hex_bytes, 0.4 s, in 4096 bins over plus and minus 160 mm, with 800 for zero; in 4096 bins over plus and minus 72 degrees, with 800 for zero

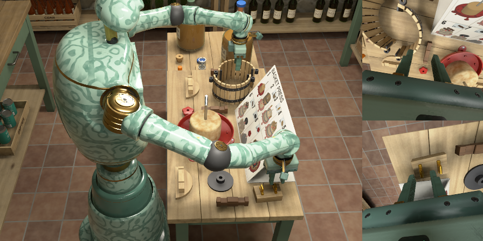R 336 1256 963, 0 100 1, -99 0 -12, 32. L 230 1121 1491, 0 100 1, 0 1 -100, 40. Base. Camera 1366, -1 70 71, 100 1 0

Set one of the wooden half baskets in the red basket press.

800800800800800800B68800800800800800800A2C81F7F5809
